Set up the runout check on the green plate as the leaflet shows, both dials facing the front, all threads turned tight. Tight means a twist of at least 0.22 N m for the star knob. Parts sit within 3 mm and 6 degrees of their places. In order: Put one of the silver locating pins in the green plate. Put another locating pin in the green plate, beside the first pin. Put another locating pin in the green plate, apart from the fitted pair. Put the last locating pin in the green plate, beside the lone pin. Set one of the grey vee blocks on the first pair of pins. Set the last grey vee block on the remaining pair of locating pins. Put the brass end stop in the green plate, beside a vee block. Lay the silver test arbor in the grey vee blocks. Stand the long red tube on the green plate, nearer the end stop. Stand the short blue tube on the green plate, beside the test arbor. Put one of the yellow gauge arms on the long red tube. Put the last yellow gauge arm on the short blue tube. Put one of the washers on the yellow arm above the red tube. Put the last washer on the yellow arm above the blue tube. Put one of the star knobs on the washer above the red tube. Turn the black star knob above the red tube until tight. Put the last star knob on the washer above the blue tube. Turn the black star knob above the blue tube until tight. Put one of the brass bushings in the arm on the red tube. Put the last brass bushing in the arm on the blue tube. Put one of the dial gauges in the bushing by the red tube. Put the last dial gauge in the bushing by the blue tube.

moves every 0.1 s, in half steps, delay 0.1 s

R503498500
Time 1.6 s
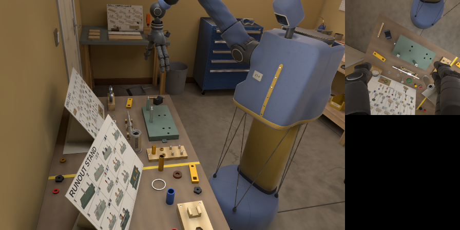C532 R487625578500600499559499420152t500408677i515590678m485590678e529521680

hold
R503496500
R503494503
R502494506498502501500
R502494509496502501500e507504518
R502494512496502501500e509504521
R501494514494504499500e509506524
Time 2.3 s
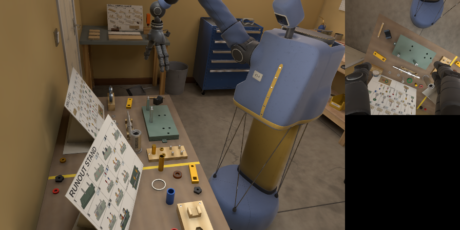C532 R487624579500600498559498419152t500408677i515590678m485590678e530521683

R501494517494504499500e510508528
R501492520494504499500e512508531
R501490520494504499500e514508533
R502492522492504499500e514510537
R502492522492506499500e517512543
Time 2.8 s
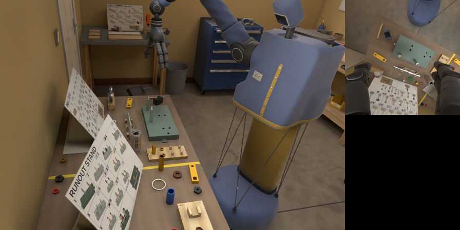C532 R486623585501600491555492417152t500408677i515590678m485590678e535522692

R502494524492506499500e519514543
R502494524490506498500e521516545
R504494525489504499500e522518549
R504494525489504499500e520520551
R506496523488506497500e520524551
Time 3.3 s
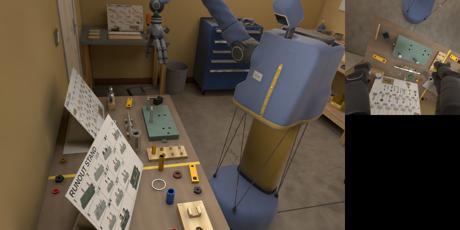C532 R486622591501598483551484415152t500408677i515590678m485590678e541525704

R508496522488506497500e521526552
R508496522488504497500e521528552
R509498521485504497500e521532552
R511500517485504497500e521536552
R513500516485504497500e520538551
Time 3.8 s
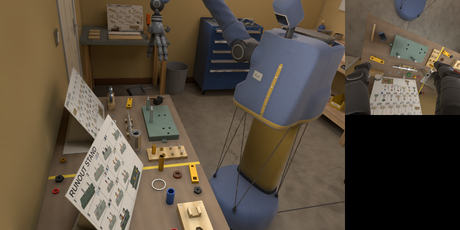C532 R487622597503595470546472416152t500408677i515590678m485590678e547533718

R511500514485504497500e519540549
R513500510483502495500e518542547
R515502509483502495500e516546546
R517504505485502494500e515546544
R517502502485500494500e513546541
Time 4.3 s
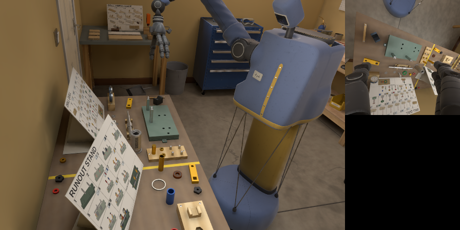C532 R490623600506590456543458420152t500408677i515590678m485590678e553543730

R517502499483500495500e511548540
R516502497483500495500e511548540
R519502495483500495500e508552535
R519500492485498494500e506550533
R519500492486498496500e505548529
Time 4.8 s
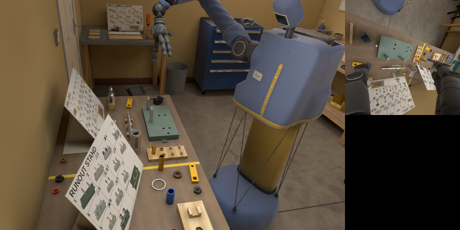C532 R494624599511581442540443428152t500408677i515590678m485590678e555555739

R520500489486498496500e506544526
R520500487486498496500e503546526
R520498487486496496500e502544522
R520498487486496496500e502544522
R517496486486496496500e501540517
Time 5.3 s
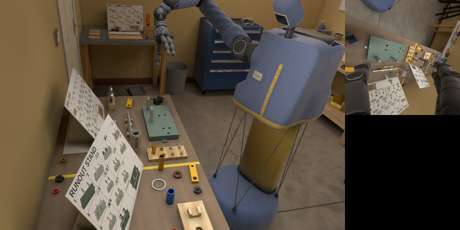C532 R499624596516572432539433437152t500408677i515590678m485590678e556566745

R517496486489496496500
R517498486490498498500
R517496486490498498500
R516494487492496496500
R514496489493496498500
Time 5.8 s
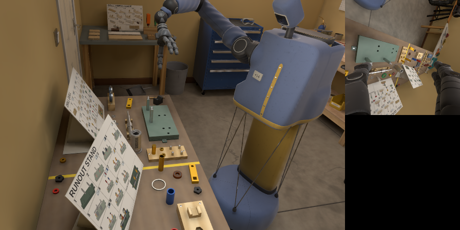C532 R502624592519565427539427444152t500408677i515590678m485590678e555574747

R511496488493498498500
R511496491494498499500
R511496494496498498500e501518507
R508496494
R505496496497500500500
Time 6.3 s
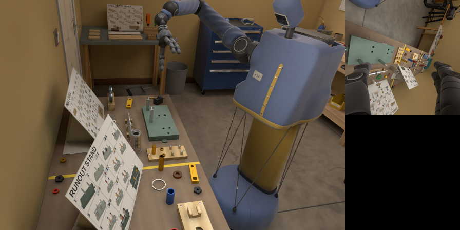C532 R505623590522561424539423449152t500408677i515590678m485590678e554578748

R503498497
hold
hold
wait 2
R504496499
R506494498
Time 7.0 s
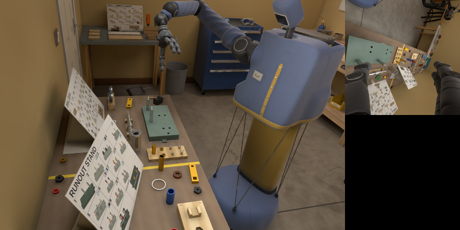C532 R505623590522561424539423450152t500408677i515590678m485590678e554578749

R506494498
hold
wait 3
R503498497
R502500496
R500500497499500498500
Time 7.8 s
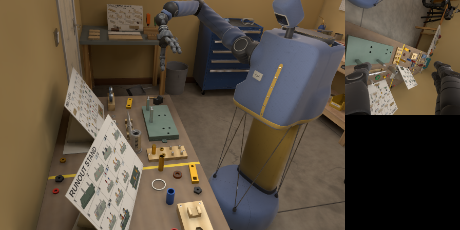C532 R505623590522561424539423450152t500408677i515590678m485590678e554579749

R499502496497500497500e494516499
R498504494497500497500e491522502
R499506493497502497500e494522502
R499506493497502497500e493524501
R500506490497500497500e489524499
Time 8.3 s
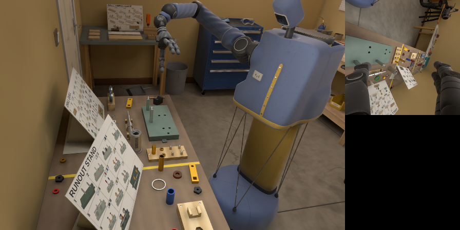C532 R504625588523558422536420451152t500408677i515590678m485590678e551585749

R498508488496500495500e488526497
R497510487498500494500e483532498
R497510484498500494500e482530497
R498514481498500494500e479532493
R498514478496502495500e482534494
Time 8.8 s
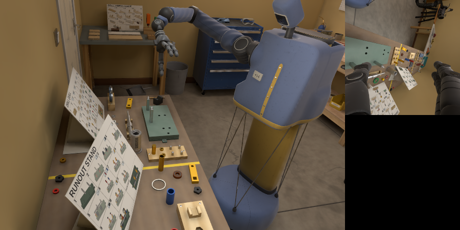C532 R503629585526555421531417453152t500408677i515590678m485590678e545594747

R498514476495500494500e479536493
R500514474497500493500e477536490
R499516473497500493500e476538486
R501516469497498493500
R504518463498498494500
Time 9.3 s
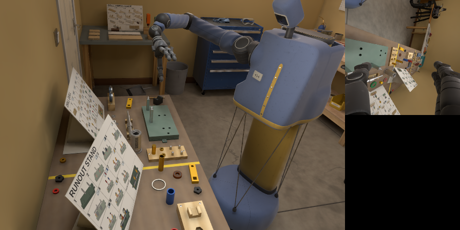C532 R502633578530550419526413457152t500408677i515590678m485590678e537606743

R506520459499498493500
R506518457498496491500
R506518454499496493500
R510518451499496493500
R514516447499494493500e460528463
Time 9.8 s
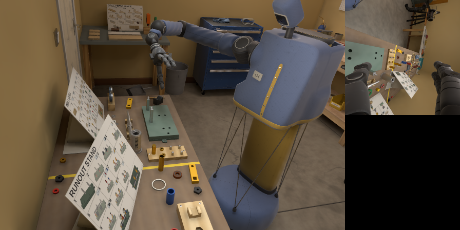C532 R503639566537546419520411459152t500408677i515590678m485590678e525619733

R516516443501494494500e456518458
R519516434502492493500e448522445
R522520426502492493500e443526438
R522518431503492495500e450522440
R527514437505492496500e456516443
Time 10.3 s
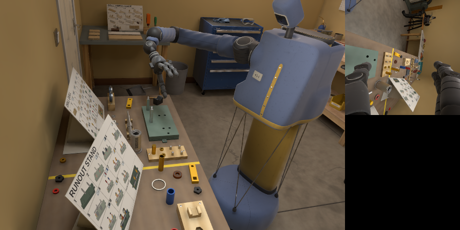C532 R508645548546545423518411458152t500408677i515590678m485590678e512625718

R531514437506492498500e451512436
R531512434506490498500e453506432
R533512432507490499500e456504430
R536512433507490499500e457502427
R538512436508490501500e458496426
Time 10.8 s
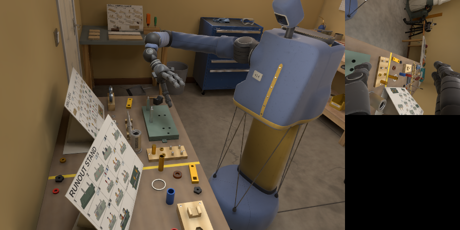C532 R515649532553548430520413455152t500408677i515590678m485590678e499627698

R538510436510490502500e459484423
R541510436511490504500e462478420
R541512439512490506500e465478418
R543512442512490506500e469470420
R543512445513490507500e472464417
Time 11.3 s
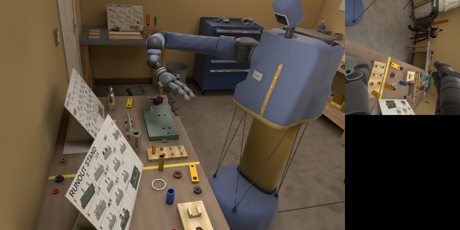C532 R526653515558556441527418449152t500408677i515590678m485590678e488621676

R541512449515490509500e472462414
R538514452513492510500e477458421
R538514454514492512500e480452421
R536512458514492512500e486448422
R534514462514492514500e492450419
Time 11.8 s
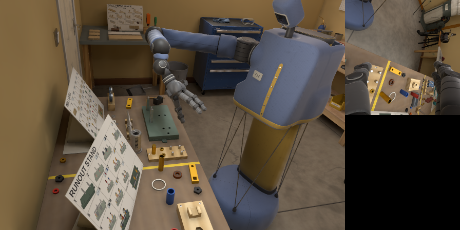C532 R536658502557569456539429441152t500408677i515590678m485590678e482609652

R529510466514492514500e494442423
R528516467515494516500e497444423
R523514471515494516500e501440428
R520512477514494517500e506438431
R517512479514496517500e510438433
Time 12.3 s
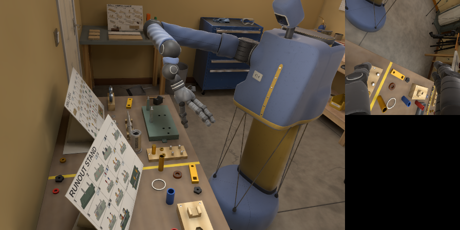C532 R542663495550580468551442436152t500408677i515590678m485590678e482593632

R512512480514496517500e513440433
R509510482512496518500e515440439
R506508485513498520500e518440439
R501508489513498520500e520440442
R500506490512498518500e523440448
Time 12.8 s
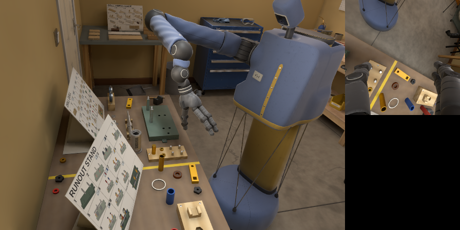C532 R543667491537591480560460431152t500408677i515590678m485590678e486576615

R498504491509498518500e524446453
R494502492509498518500e525450452
R491502495511500517500e526450456
R492500496509500518500e527452457
R492500496509500518500e527456460
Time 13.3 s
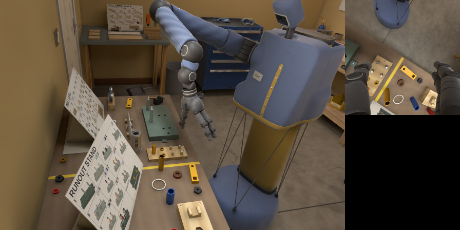C532 R540668489522597490567478429152t500408677i515590678m485590678e493562603

R489498496508500517500e527460463
R488496497507500515500e525464467
R489494499507500515500e523466471
R490496500506502513500e524468473
R490496500504502512500e522472477
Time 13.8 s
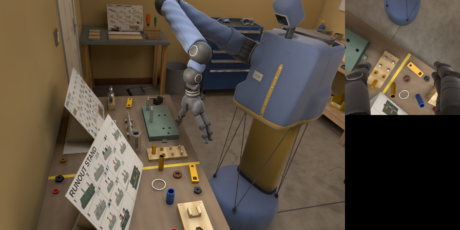C532 R536668489510599495568490427152t500408677i515590678m485590678e500551594

R490494500506500511500e519476479
R492492499505500509500e518480481
R494494499503500507500e515484483
R494496499503500507500e512488486
R494494499502500506500e508492488
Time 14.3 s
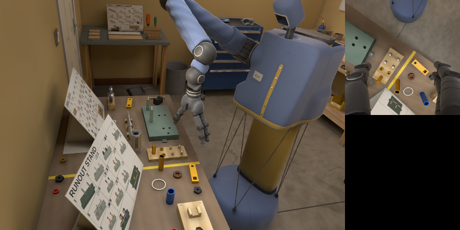C532 R533667489503600499568498427152t500408677i515590678m485590678e505545590

R497494500501500504500e507494492
R500496500501500504500
hold
hold
hold
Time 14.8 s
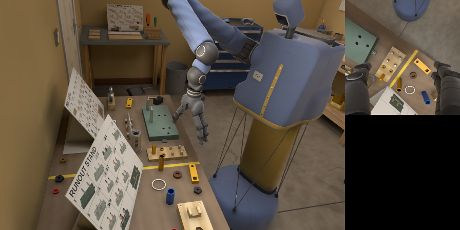C532 R532667489500600500568500427152t500408677i515590678m485590678e506544589

R499512498499500498500t500507500i500493500m500493500
R493528498t500512500i500488500m500488500
R488554497499500498500t500511500i500489500m500489500
R486570496497500497500t500509499i500490499m500490499e475550494
R488576497496500498500t500507500i500489500m500489500e475552494
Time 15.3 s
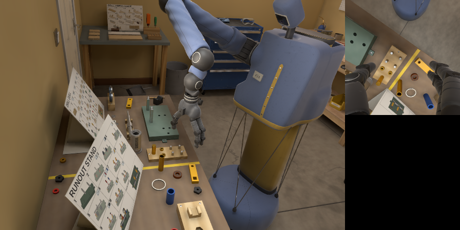C532 R529678488502600499568498427132t500422677i515576678m485576678e503551588

R490568498496500498500t500506500i500489500m500489500e476548496
R494556499t500506500i500488500m500488500
R499542498t500507500i500489500m500489500
R502524499t500507500i500489500m500489500
R503506500t500508500i500488500m500488500
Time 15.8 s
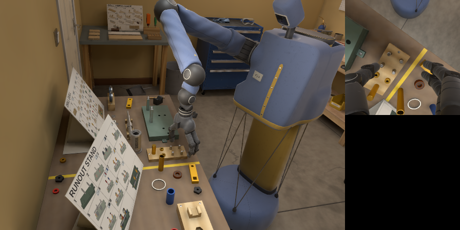C532 R527692488503600498568496427103t500432677i515558678m485558678e499560586

Rt500509500i500488500m500488500
Rt500509500i500488500m500488500
Rt500509500i500488500m500488500
Rt500509500i500488500m500488500
Rt500509500i500488500m500488500
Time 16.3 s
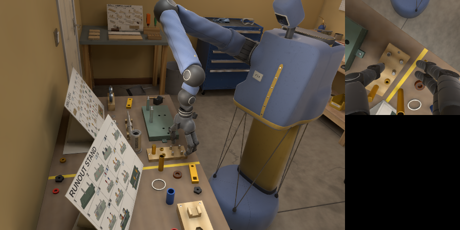C532 R527692488503600497568496427068t500448677i515538678m485538678e499560586

Rt500511500i500488500m500488500
Rt500512500i500487500m500487500
Rt500512500i500487500m500487500
Rt500513500i500494500m500494500
Rt500513500i500495500m500495500
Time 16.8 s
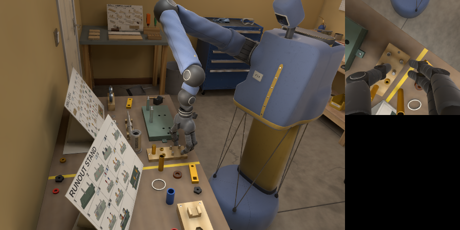C532 R527692488503600497568496427036t500464677i515522678m485522678e499560586

Rt500513500
Rt500503499i500496499m500496499
Rt500512495i500489496m500489496
Rt500503499i500498499m500498499
Rt500511497i500494498m500494498
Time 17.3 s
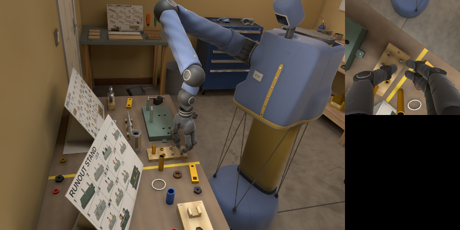C532 R527692488503600497568496427012t500480674i515514676m485514676e499560586

Rt500516494i500490496m500490496
Rt500497501i500504501m500504501
Rt500492504i500509503m500508503
hold
Rt500497502
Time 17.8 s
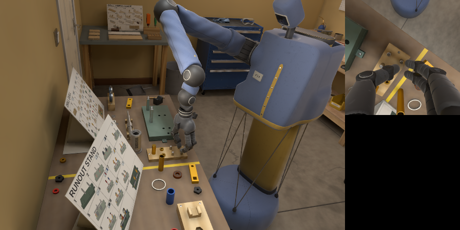C532 R527692488503600497568496427017t500479676i515519678m485518678e499560586

hold
Rm500501500
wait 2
R500506500
R498516501
R498528501
R501532502
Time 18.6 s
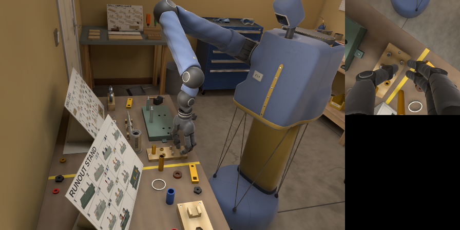C532 R526697488503600497568496427018t500479677i515520678m485519678e498563585

R503526500e493518498
R504512499498498501500e497508500
R504502499e498504501
R503500500500500500500e497504503
hold
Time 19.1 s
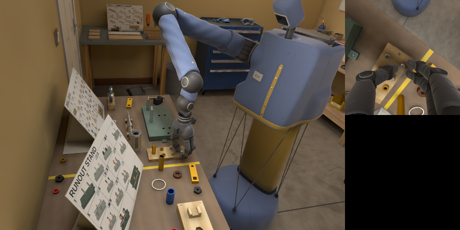C532 R527700488503600497569496428018t500479676i515520678m485519678e497565585

Rt500505500i500495500m500496500
hold
Ri500495500m500496500
Rt500505500i500495500m500495500
Ri500495500
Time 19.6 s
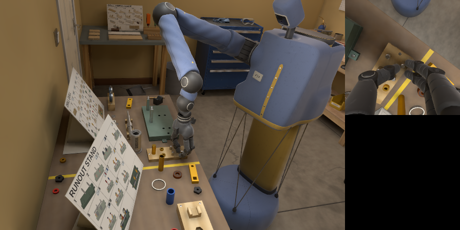C532 R526700488503600497569496427006t500485676i515514678m485514678e497565585

Rt500505500i500495500m500495500
Rt500499500i500500499m500495500
Ri500501499m500495500
Rt500503499i500496499m500500499
Rt500506499i500494499m500499499
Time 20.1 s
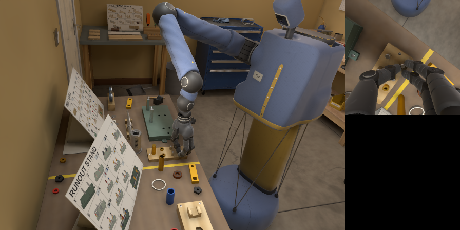C532 R526700488503600497569496427003t500486677i515513678m485509677e497565585

hold
Rt500505498
Ri500494498
hold
hold
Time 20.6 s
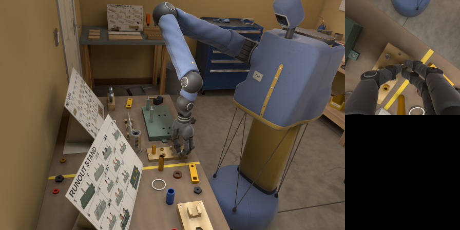C532 R527700488503600497569496427001t500487676i515513679m485508677e497565585

R503482500
R503466500
R503452500
R501448504
R495440522e503466536
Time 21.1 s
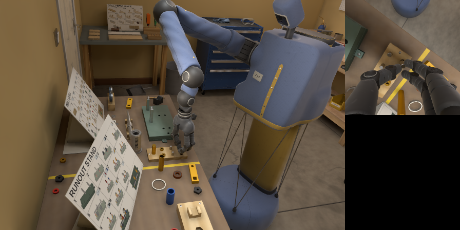C532 R526691489503600497569496427001t500487676i515513679m485508677e498560588

R488436546e499462560
R481440569e493466580
R475454587e488476594
R473474594e486488598
R471490598e485500599
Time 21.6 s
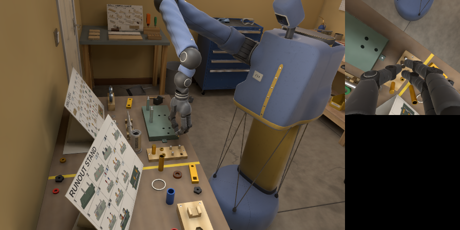C532 R520679510503600496569495427001t500487676i515513679m485508677e497551610

R469502599e485508597
R471506598e488510597
R474516593e489520586
R479526579503498500500e488526571
R486538550e489528540
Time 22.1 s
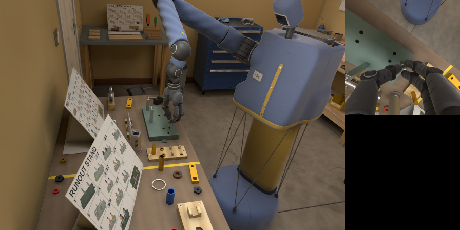C532 R512684535503600497569496428001t500487676i515513679m485508677e493555635

R495542522e488530510
R501526504e490520500
R503508500e496508501
hold
hold
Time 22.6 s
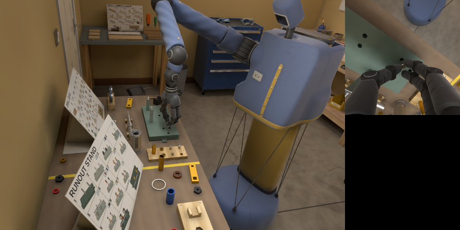C532 R511689536503600497569496428001t500487676i515513679m485508677e492558636

R503504503498500494500
R499512506496500488500
R499512506
R501508502
R505506496
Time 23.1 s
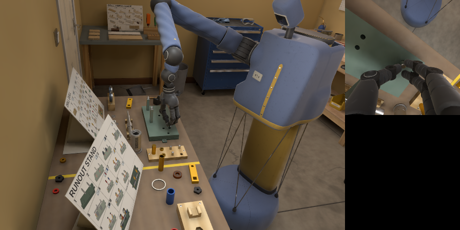C532 R511692537508600495569491428001t500487676i515513679m485508677e491562640

R503506497
R503510500500500500500
R501512502
R502512499
R503512497
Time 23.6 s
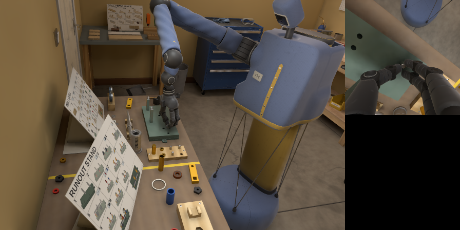C532 R511695537508600495569491428001t500487676i515513679m485508677e490564639

R504508499t500503499i500493497
hold
hold
Rt500501500i500497499
Rt500501500i500500501
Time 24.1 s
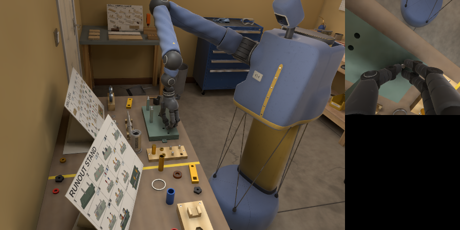C532 R511696537508600495569491428001t500487676i515513679m485508677e489565639

Rt500499500i500502500m500502500
Rt500497500i500502500m500503500
Rt500495500i500503499m500505500
Rt500493500i500505499m500508500
Rt500493500i500503499m500507501
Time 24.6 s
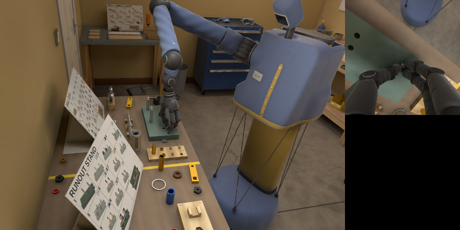C532 R511696537508600495569491428009t500483676i515517679m485513677e489565639

Rt500493501m500505501
Rm500503501
Rt500496501
R503482500t500496501i500501500m500502500e504490505
R503452500t500496501e512474511
R509436482500502500500t500501500e513468497
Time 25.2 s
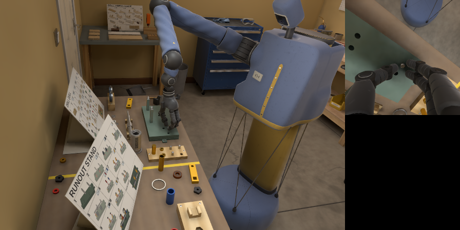C532 R511694537508600495569491428020t500476677i515519678m485519678e491562640

R518440455501506502500t500503500e511470466
R525460429503510503500e508476430
R529482412503512503500t500502500e505486411
R533496407501514504500e505496401
R534502408501514504500e507502400
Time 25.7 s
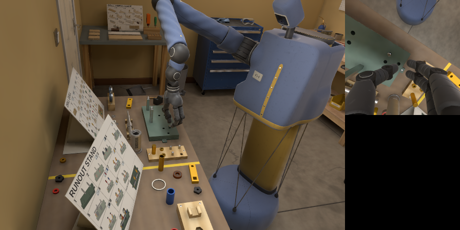C532 R516683521506600496563493423018t500479677i515520678m485519678e493556620

R532508412501514504500e508508404
R530520419499512506500e508516411
R525530439498508504500e503524431
R514540466e496530457
R506534488
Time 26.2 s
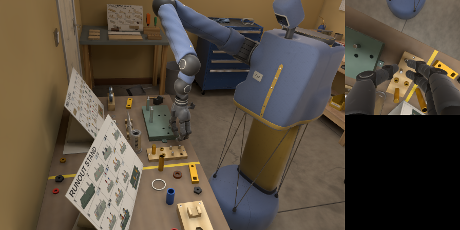C532 R523689500502600497555496417018t500479677i515520678m485519678e495559599

R503518497
hold
hold
R506504498
R506514495
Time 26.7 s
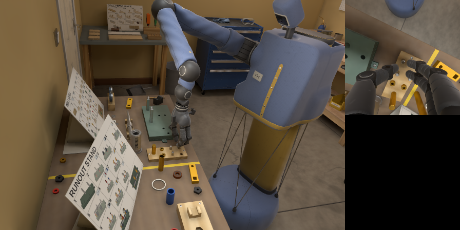C532 R524693499502600496555496417018t500479677i515520678m485519678e495561598

R505526496
R502532499
R503524500
R503510500
hold
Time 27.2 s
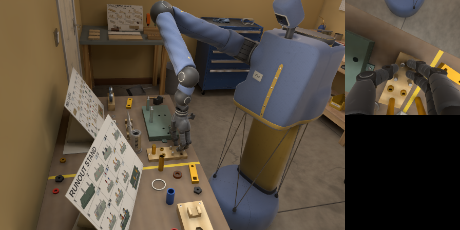C532 R524700499502600496555496417018t500479677i515520678m485519678e494565596

hold
Rt500505500i500495500m500495500
hold
Rt500505500i500495500
Rt500505500i500494500m500495500
